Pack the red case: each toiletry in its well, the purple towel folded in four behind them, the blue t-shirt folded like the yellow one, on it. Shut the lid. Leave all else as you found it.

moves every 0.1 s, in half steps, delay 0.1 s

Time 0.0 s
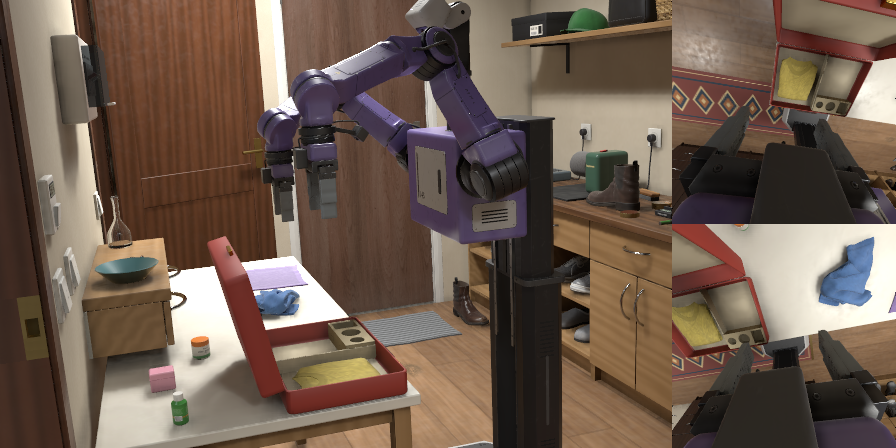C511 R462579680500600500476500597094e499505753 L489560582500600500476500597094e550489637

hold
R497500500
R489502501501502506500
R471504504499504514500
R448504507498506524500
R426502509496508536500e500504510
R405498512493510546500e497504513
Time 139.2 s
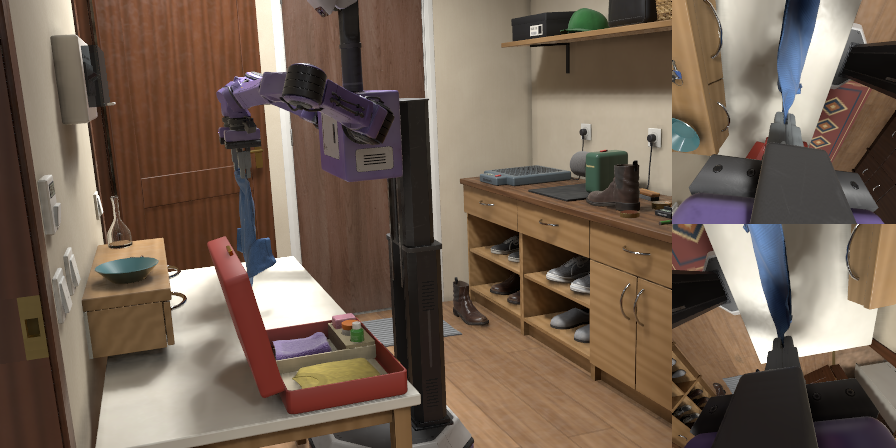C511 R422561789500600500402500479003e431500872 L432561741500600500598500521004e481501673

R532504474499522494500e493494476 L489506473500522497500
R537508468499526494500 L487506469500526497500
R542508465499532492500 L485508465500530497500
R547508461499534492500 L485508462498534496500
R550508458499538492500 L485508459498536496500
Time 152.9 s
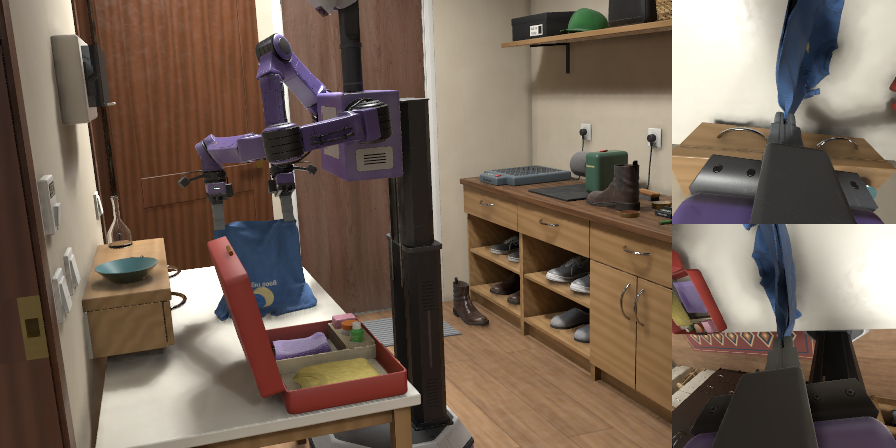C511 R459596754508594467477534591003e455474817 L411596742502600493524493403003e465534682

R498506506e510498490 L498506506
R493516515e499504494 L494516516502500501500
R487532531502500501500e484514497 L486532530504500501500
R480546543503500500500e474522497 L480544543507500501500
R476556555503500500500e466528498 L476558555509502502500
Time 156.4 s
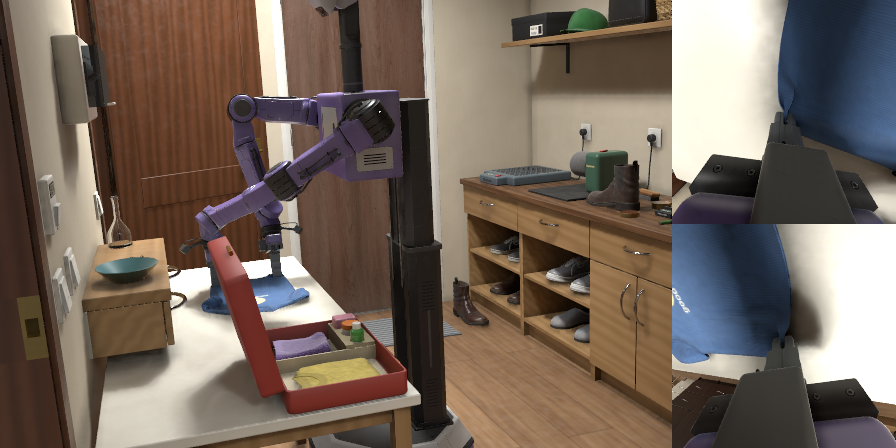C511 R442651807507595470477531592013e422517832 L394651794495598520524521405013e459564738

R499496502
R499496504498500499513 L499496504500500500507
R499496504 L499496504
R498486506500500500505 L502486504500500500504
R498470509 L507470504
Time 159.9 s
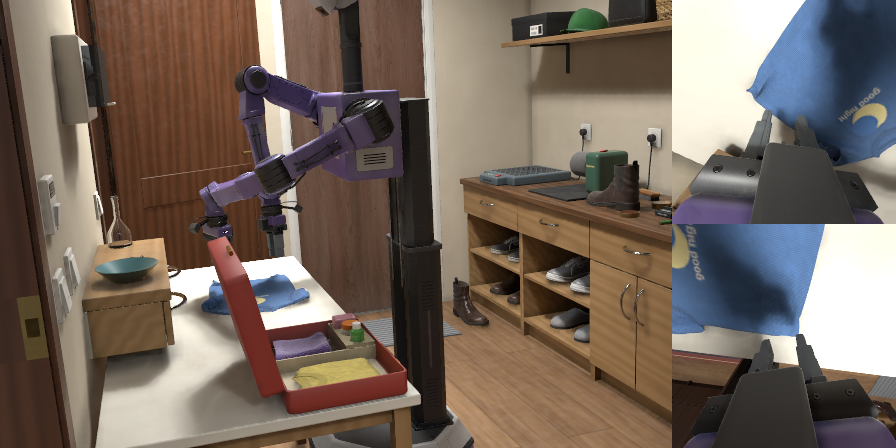C511 R443634804503600492449509586035e433496820 L401634783497600505564506424034e455557719

Re477508543
Re475512552
R501498498500498500503e477514553 L501498498500498500503
R505490494504490501500e499496507 L506492484497486497500
R507484485509480505500e529476452 L510484469494470495500
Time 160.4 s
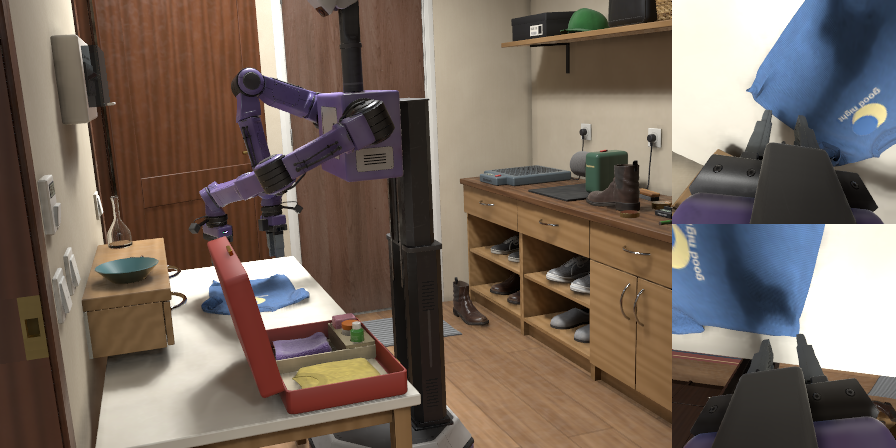C511 R443633804503600492449509586038e429498829 L401633783497600505565506424037e455557718

R509478479512472507500e554464412 L514478457494460495500
R510478475511470506503e564464410 L515478453494458495503
R512480473507470504500e558470426 L513478456495460496500
R510484475506472502500e545480449 L512484463497464497500
R506490484502482501500e513492487 L507490475497474497500
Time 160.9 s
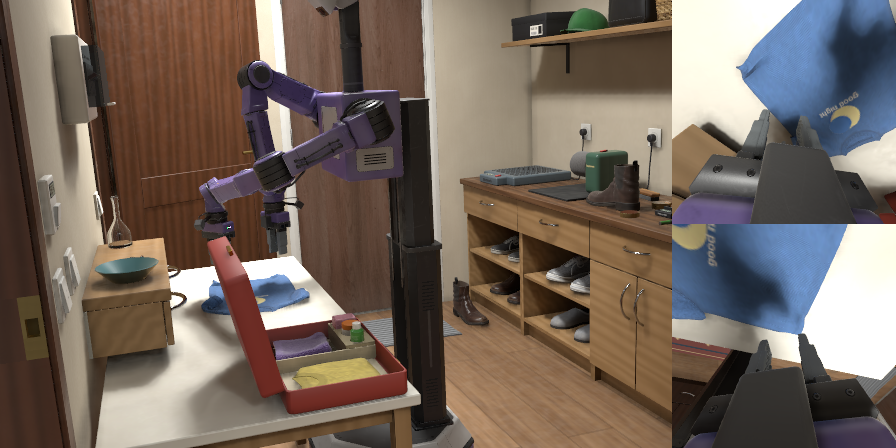C511 R445629800501600499433501574041e440491812 L404629774500600501583501445040e455553710

Re479504529
R501498496500498500500e455516561
R500500500e446526575 L500500500500500500500
R500500500500498500500e448530576 L500498500500500500500
R505496488500490500500e468522549 L502494488500490500500
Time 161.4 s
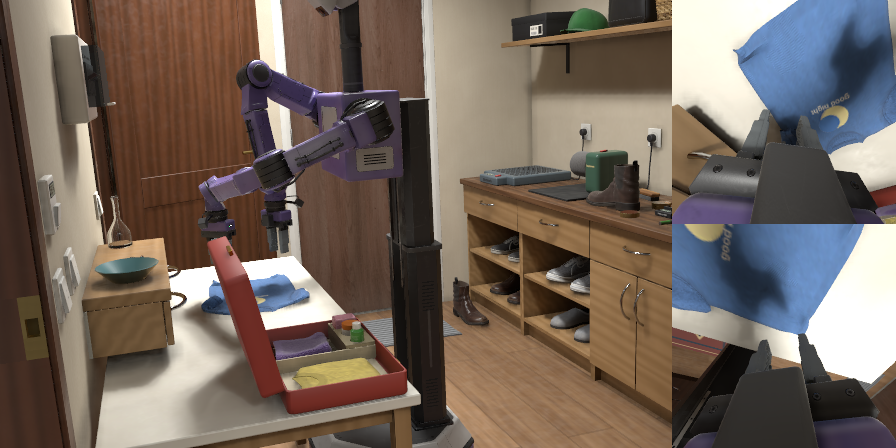C511 R446628798500600500428500570041e433494823 L404628772500600500588500452040e456553709

R510490472500480500503 L504490470500476500503
R516486456500470500500 L506486455500462500500
R519484446500462500500 L506484445500456500500
R521484440500460500500 L503484443500454500500e514488455
R524484437500458500500 L501486442500454500500e517490454
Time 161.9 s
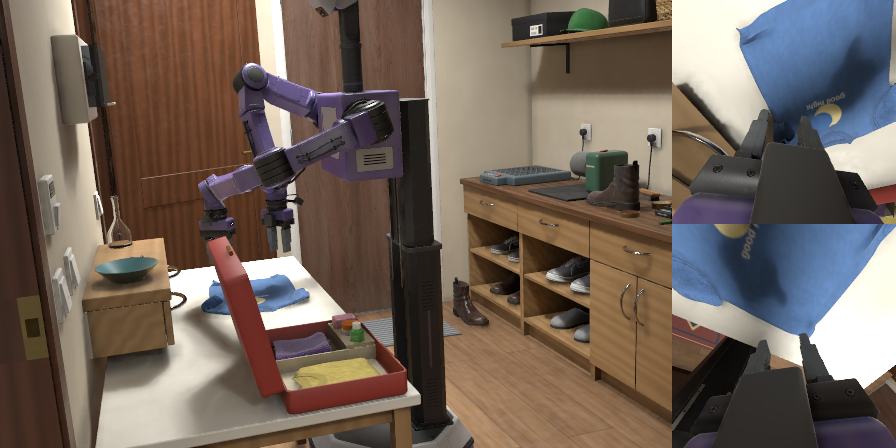C511 R448626791500600500417500555044e433495821 L405626764500600500596500472043e457550701

R524484437500458500500 L500484443500454500500e520490454
R522486435500460500500 L500486443500456500500
R522488438500462500500 L500486446500458500500
R521488440498464499500 L501488449500462500500
R518490447498468499500 L498490455500466500500
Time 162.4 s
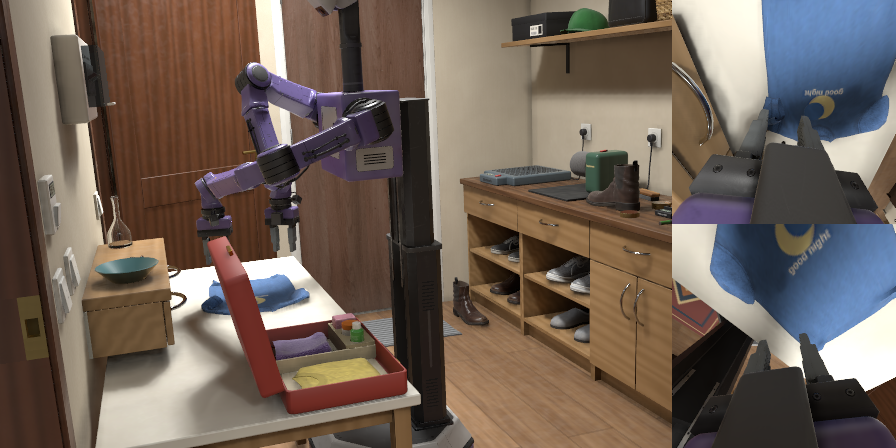C511 R453623777500600500404500528044e436496815 L405623752500600500600500505043e461547692

R516490456498474499500 L498492462500472500500
R512494466500480500500 L497492472498478499500
R509496476500486500500 L500494482498484499500
R504496485 L502498488
R502498494500496500500 L499500494500496500500
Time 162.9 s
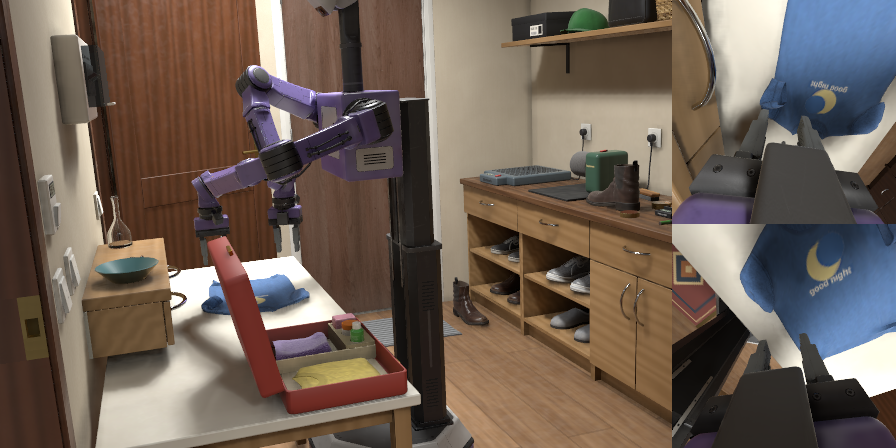C511 R456621769500600500401500512044e436498813 L405621745500600500597500523043e462545688

hold
R500500500
hold
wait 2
R498500496497500500500e495504506
R495500491493500502500e494504508
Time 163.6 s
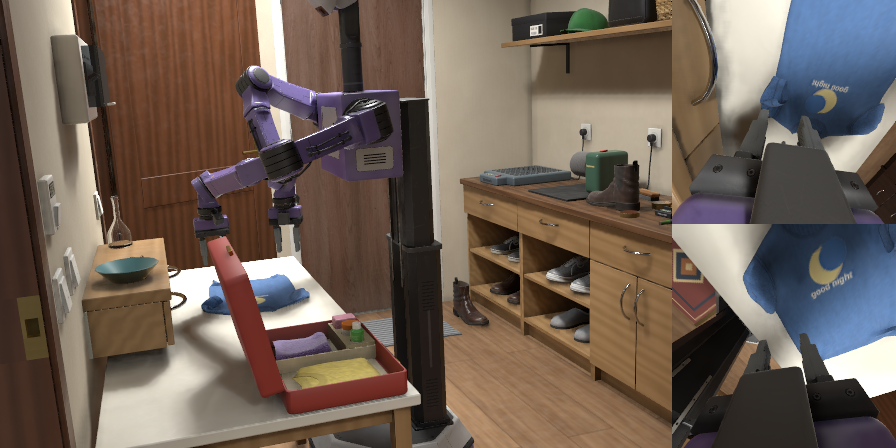C511 R456621768500600500401500510044e436498813 L405621745500600500597500524043e462545688

R493500484489502501500e492506509
R490498474483502502500e491504511
R488496464477500502500e489506514
R487494456472500503500e486508517
R489492450467500499500e485508521
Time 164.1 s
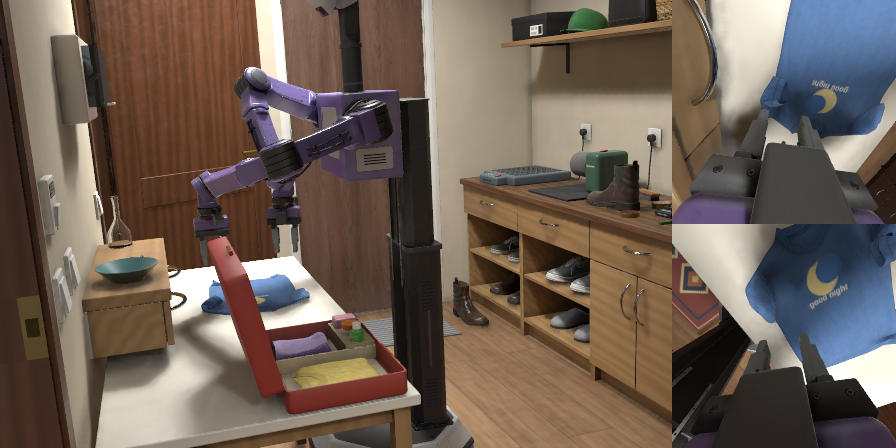C511 R454621763499599489401500511044e434499815 L405621745500600500597500524043e462545688

R493488445463500495500
R499482442459498493500e480510530
R506476443458496489500e480512530
R516472446457494483500e479516532
R525468453458490479500e477518538 Le503506500
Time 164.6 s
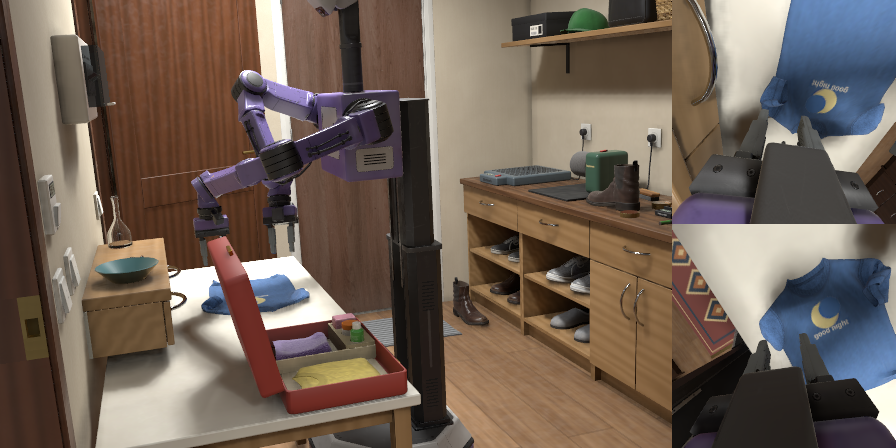C511 R453618751503592462401507509044e430501821 L405621745500600500597500524043e462545688

R535466464462486474500e476522542
R542466480466482472500e476524545
R549470497473478470500e476524548
R554476519481474469500
R555484537491470470500
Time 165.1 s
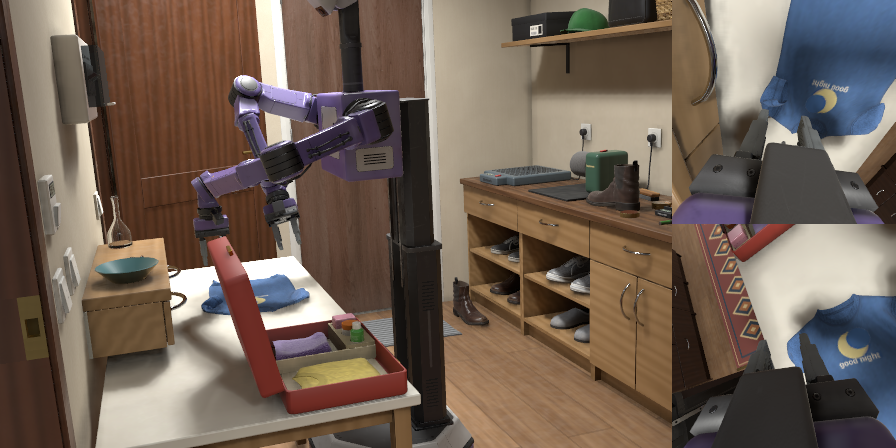C511 R461611745526577442404527493044e425506830 L405621745500600500597500524043e463546688

R552494556500468474500e481528552
R543506571509466479500e483528549
R531520588519466487500e485530550
R515532598525468495500e489528545
R500544604530472504500e490528546
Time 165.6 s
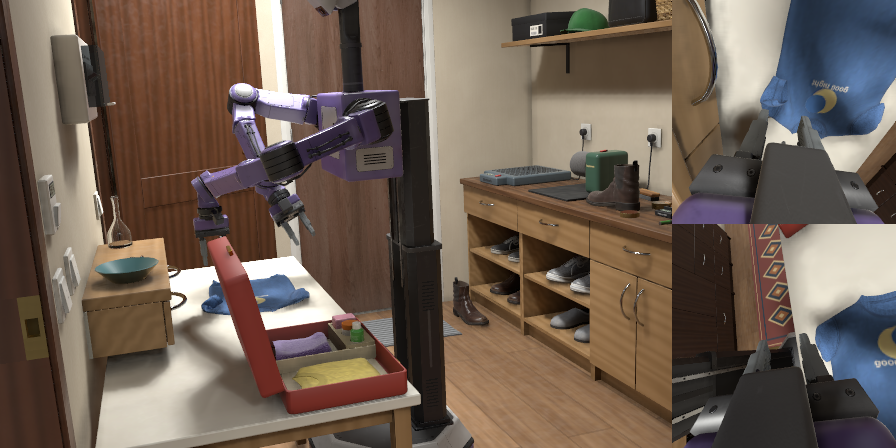C511 R471611759551572454414543473044e422512841 L405621745500600500597500524043e463546688

R483552605534478512500e492530548
R468556606536482519500e494528545
R452558600535488526500e496524543
R438558591533492532500e498522537
R428554581531496538500e499520533
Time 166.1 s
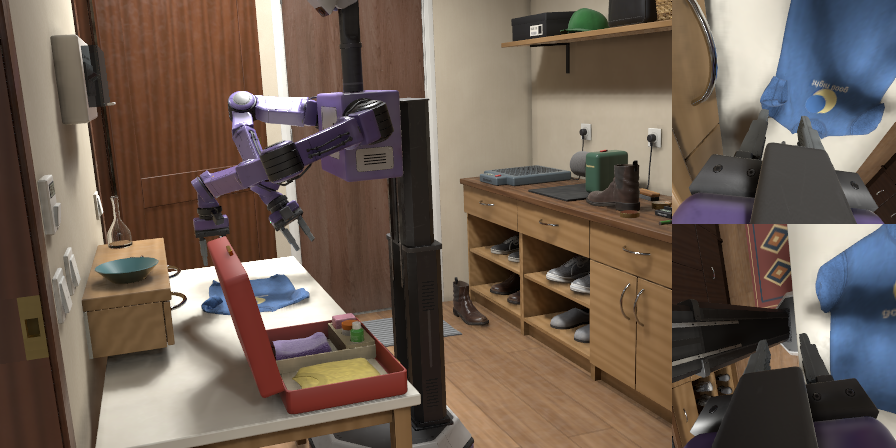C511 R466622781547586480414541471044e421518851 L405621745500600500597500524043e463546688

R423548572525500542500e501518534
R422540560521504543500e502518530
R423532550518506541500e501514527
R427526541514506537500e502516523
R433520531509506533500e502512520
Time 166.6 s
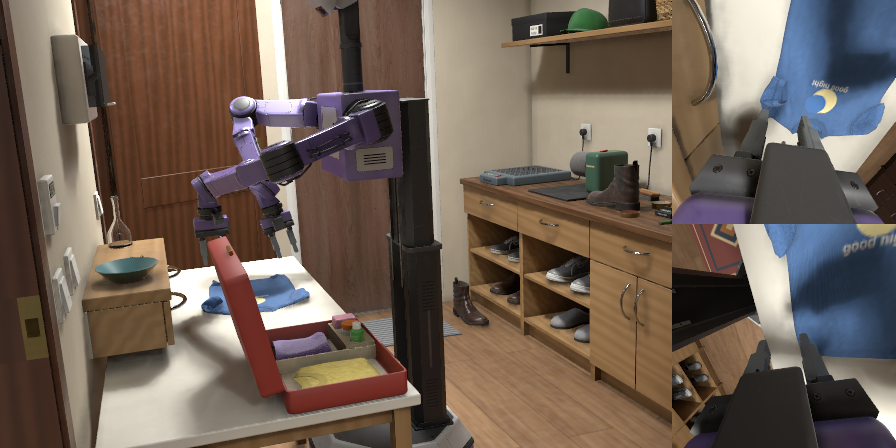C511 R450632796520598496405519477044e421522858 L405621745500600500597500524043e463546688

R444514524506506531500e502508517
R455510517504506524500e501504511
R467506512503506518500e501506508
R479502506501504511500
R489500504
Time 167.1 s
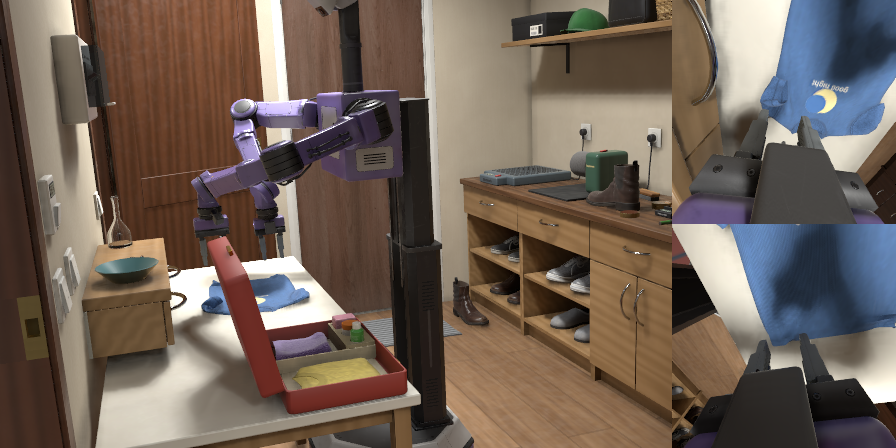C511 R440634800502600500402502482044e421524861 L405621745500600500597500524043e463546688

R496500502500500503500
hold
hold
R501502498 L514504499
R501504498 L529510496
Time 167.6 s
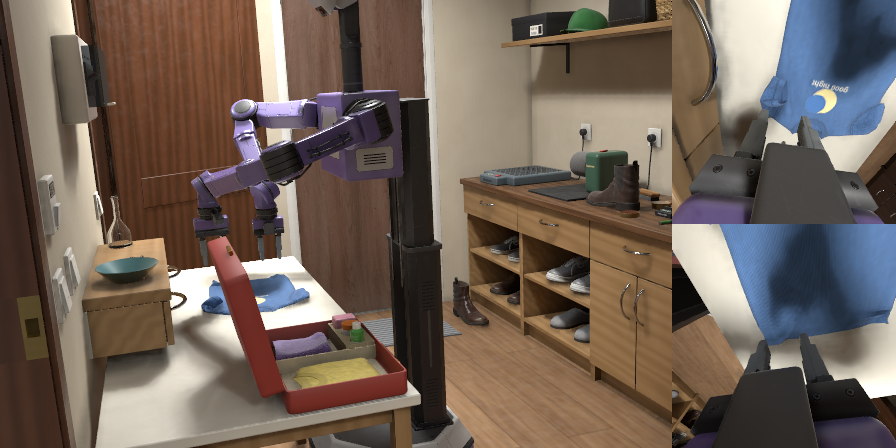C511 R439634801500600500402500482044e421524861 L405621745500600500597500524043e463546688

R501508498 L555522493500502500500
R500512500500500500497 L576532490500504500497e535514461
R502516501 L597542489500506500500e545518454
R503520500 L611548488501506498500e552522452
R501522498 L619554487501506498500e555524455
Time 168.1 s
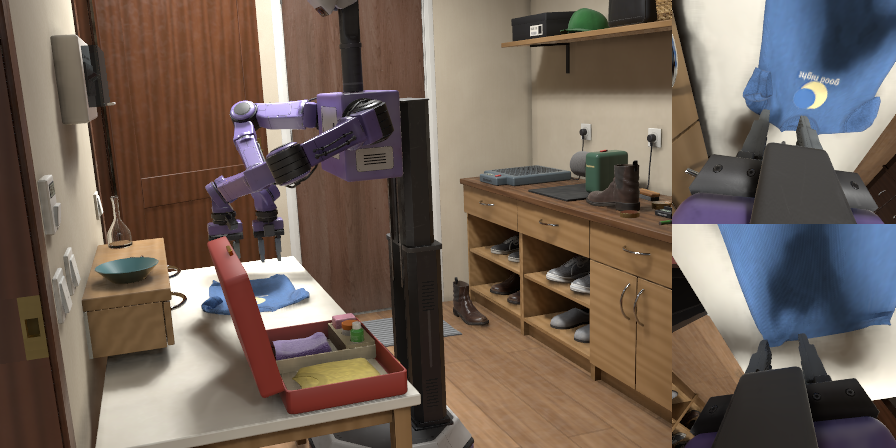C511 R439637801500600500402500482041e421526860 L419627743500600500598500522040e470548680

R500524500 L619558487e555522458
R500526500 L611556488500504500500e551522467
R502526501500500500497 L599554490500504500497e544522474
R500526500500500500497 L576548492e534520484
R500524500 L553544495e525520492
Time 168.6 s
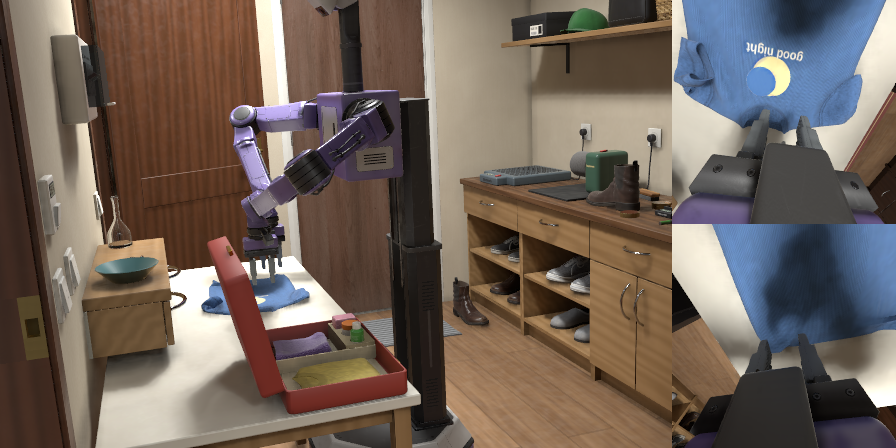C511 R439642801500600500402500482038e421530858 L442639740500600500598500519037e481553672

R500524500 L534540497
R500526500 L521538499
R502530501 L513536497
R500530500 L510534498500502500500
R500530500 L508532499
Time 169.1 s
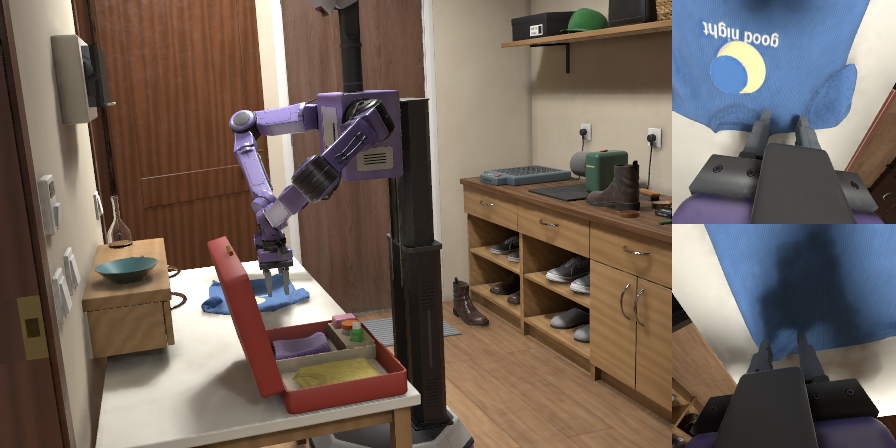C511 R439648801500600500402500482038e421534857 L449648740500600500598500518037e483556672

R500526500 L507528501
R500520500 L504522501
R500514500 L503514500
L501508498
R500504500
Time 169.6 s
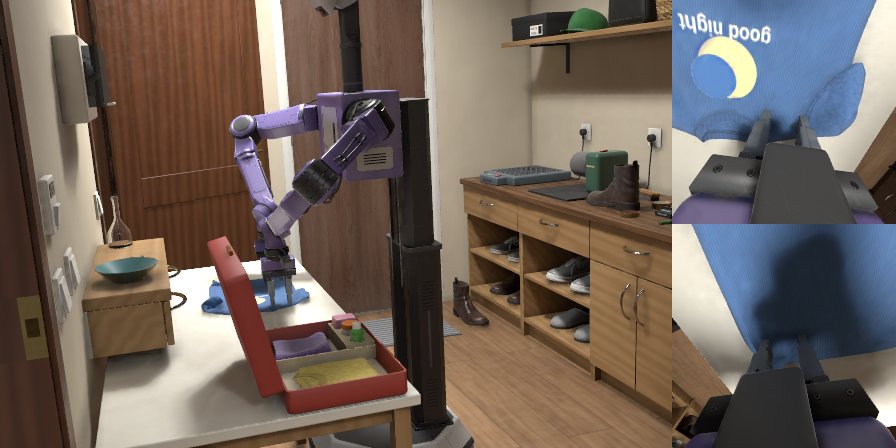C511 R439653801500600500402500482038e421537855 L450653740500600500598500518037e483558673

hold
hold
R500502500499500502492 L500502500498500499492
hold
R500502500500500500503 L500502500500500500503
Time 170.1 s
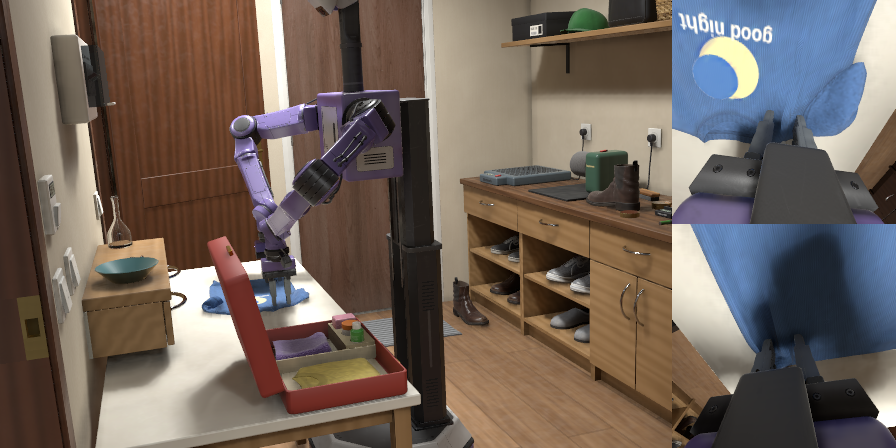C511 R439653801500600500402500482030e421537855 L450653740500600500598500518029e483558673

hold
R500502500500500500492 L500502500500500500492
hold
R500502500500500500490 L500502500500500500490
hold
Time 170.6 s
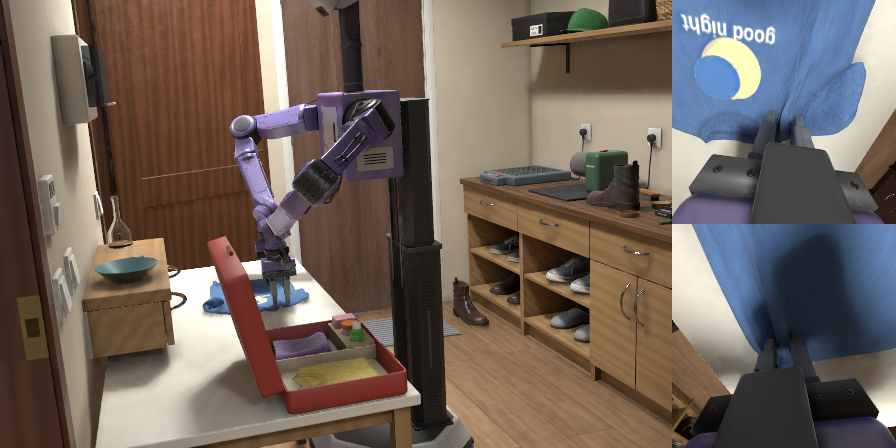C511 R439653801500600500402500482018e421537855 L450653740500600500598500518017e483558673

R497502500500500500509 L500502500500500500509
hold
hold
hold
R500502500500500500492 L500502500500500500492
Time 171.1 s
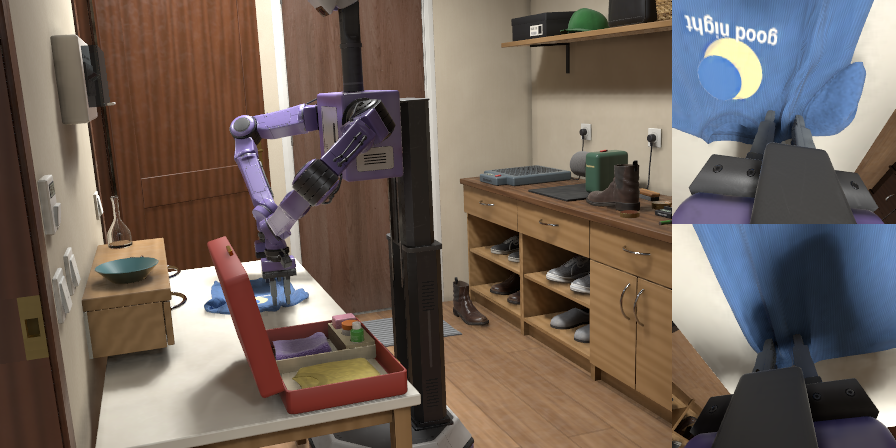C511 R439653800500600500402500482027e421537855 L450653740500600500598500518026e483558673

hold
R500502500500500500503
L500502500500500500503
R500502500500500500492 L500502500500500500496
hold
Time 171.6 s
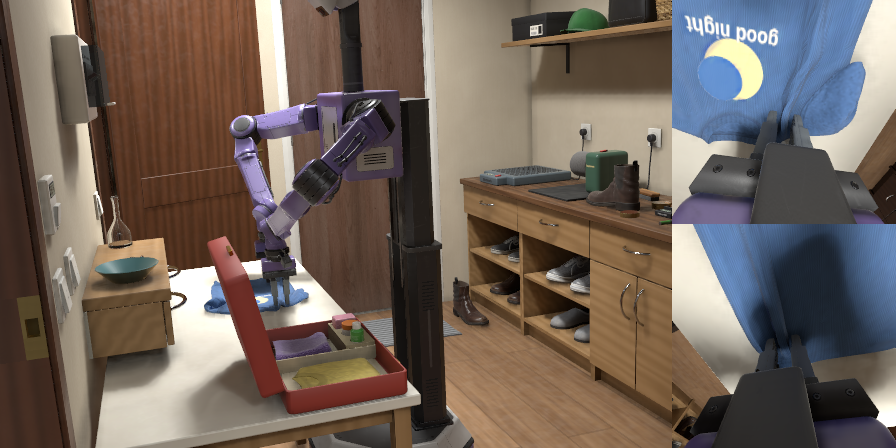C511 R439653800500600500402500482020e421537855 L450653740500600500598500518015e483558673

hold
hold
R500502500500500500496 L498502499501500498495
Le506506499
hold
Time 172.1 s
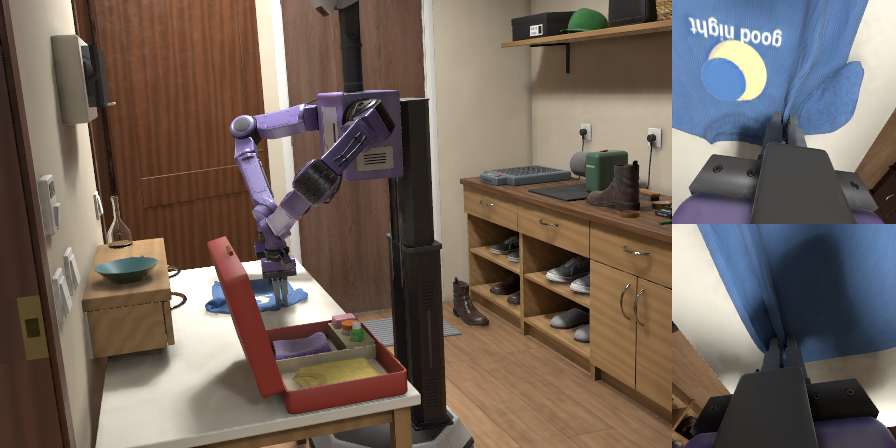C511 R439653801500600500402500483011e421537855 L450653740500600501598500517010e483558673

hold
hold
hold
R500502500500498500496 L501502498499500502497
L501502498499500502497
hold
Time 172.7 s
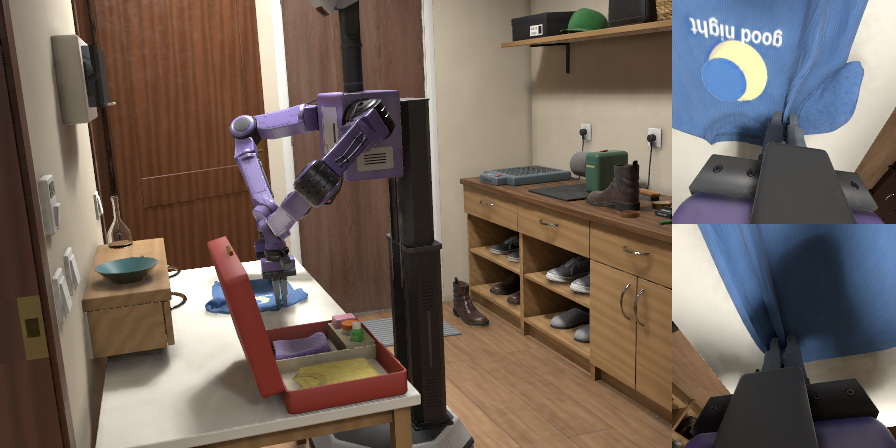C511 R439653801500600500402500482005e421537855 L450653740500600501598500517005e484558673

R499502502500500500503 L500502500498500499503
hold
R499502502500500500497 L500502500498500499497
hold
R500502500
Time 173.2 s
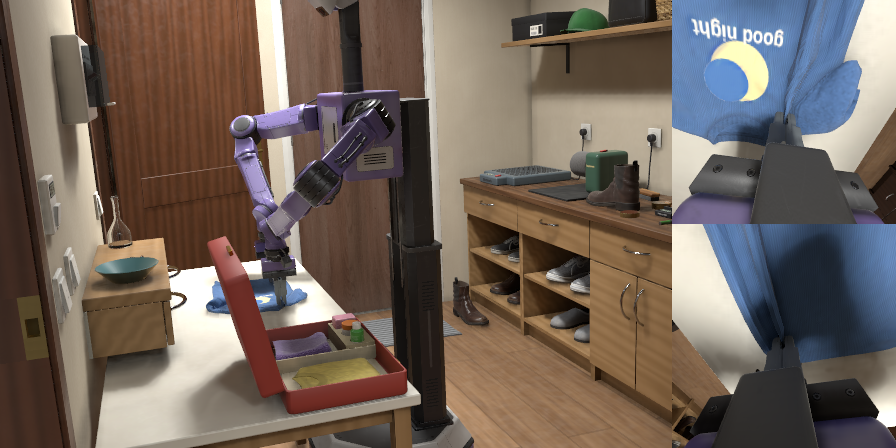C511 R439653801500600500402500482003e421536855 L450653740500600500598500517004e483559673

hold
L500502500501500498497
hold
hold
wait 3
R496492499e501498506 L497492497
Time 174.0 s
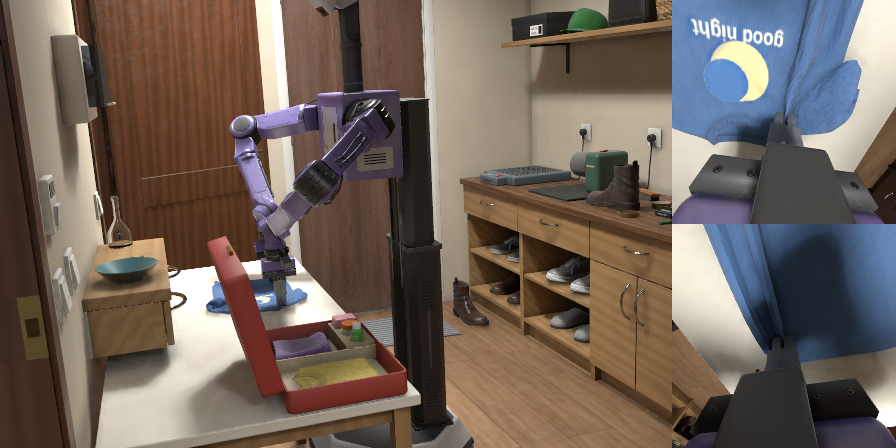C511 R439653801500600500402500482003e421536855 L450653740501600500598499517004e483558673

R491480498e500488513 L493480496
R486464499 L485462496
R480450499 L480450496
R478444498 L478444495
R474442497 L474442494e496474489
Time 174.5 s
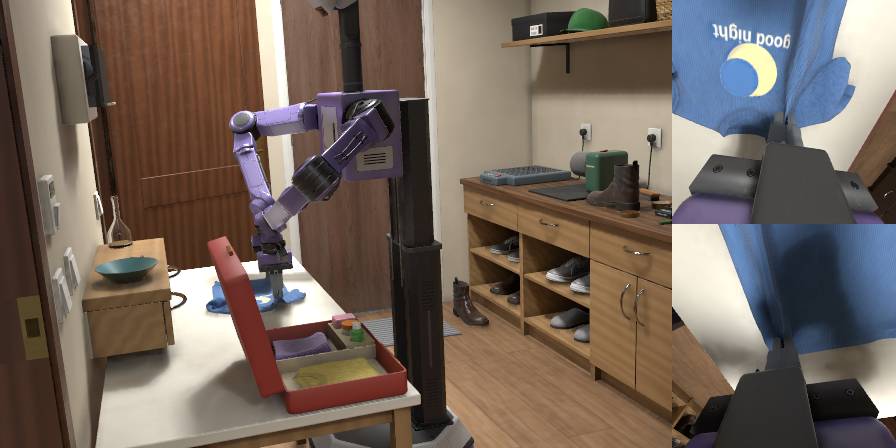C511 R436645800500600500402500482003e421531858 L447645739501600500598499517004e483554672

R469442493 L469440493e495472491
R465440492 L465440492e494472492
R461440491 L459440493e491472495
R458440491 L458440494
R454442493e507466516 L454442493
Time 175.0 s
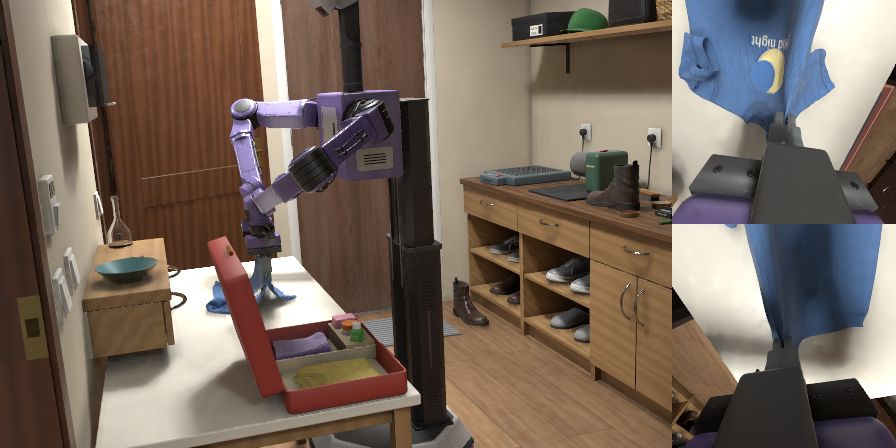C511 R428632799500600500402500482003e422521861 L440632737501600500598499518004e481548670

R448444491e507470514 L448442491
R442444489e507474514 L442444489
R438446488e505476512 L438446488
R445454488 L444454490
R457466493 L457464493
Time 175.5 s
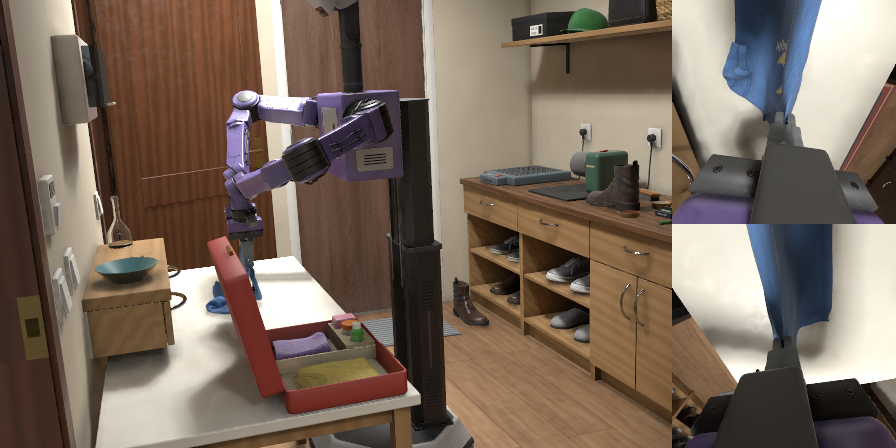C511 R416621797500600500402500482003e423516864 L427620735501600500598499517004e477543672

R474480494 L475480495
R488490498 L488490495
hold
hold
R500500500
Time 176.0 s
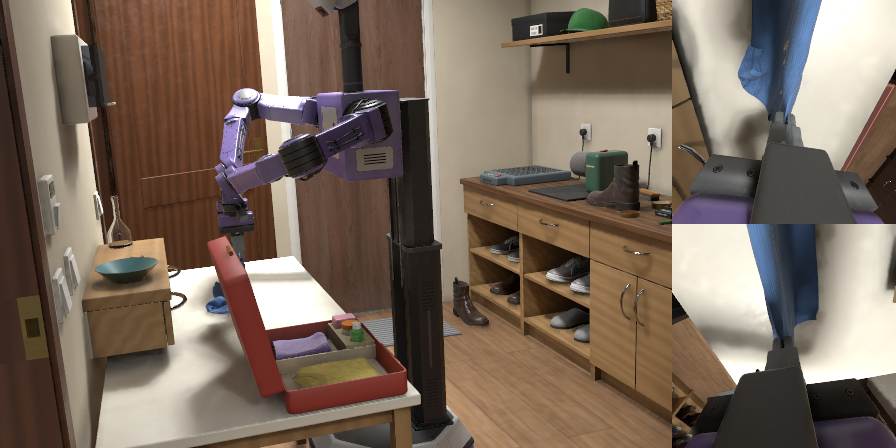C511 R413618796500600500402500482003e423514864 L424618735501600500598499517004e476541672

hold
hold
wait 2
R500502500499500504500 L500504500499500504500
R500506500498500509500 L500508500498500512500
R500514500496500517500 L500514500496500520500
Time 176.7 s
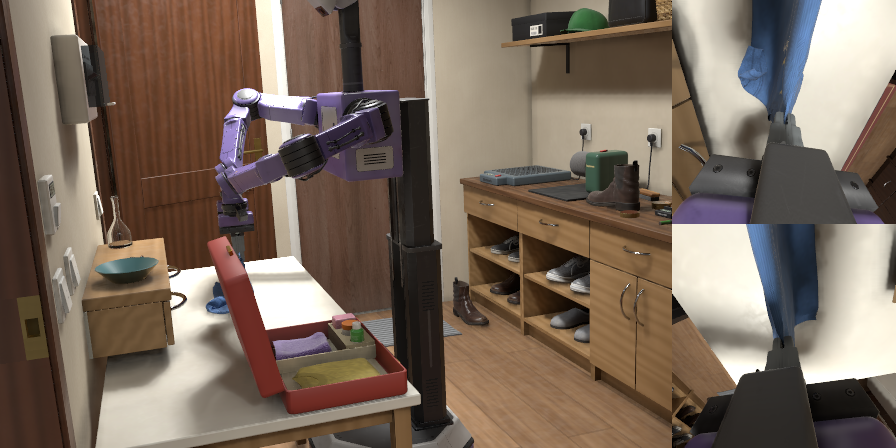C511 R413618796499600500402499482003e423514864 L424618735500600500598500517004e476542672

R502518501495500525500 L500518500494498526500
R502522501495500532500e498502493 L500520500495500532500e523518488
R502524501494500536500e496508492 L502522501495500535500e526522488
R501524498492500535500 L502524501495500535500e524522489
R501520498493500533500 L500522500493500533500e522524492
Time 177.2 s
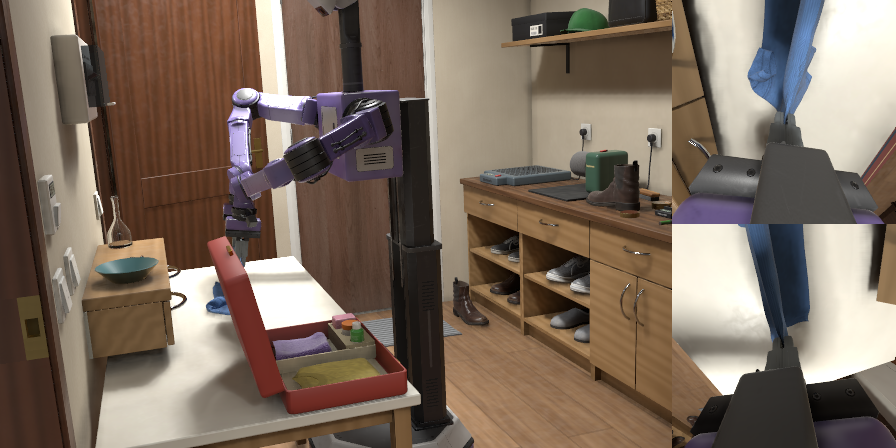C511 R413623796478598497404478482003e423515862 L424622734479598496596521517004e481545669

R501514498494500526500 L500516500496500527500e517518496
R500510500496500520500 L500510500496500520500
R500506500
hold
hold
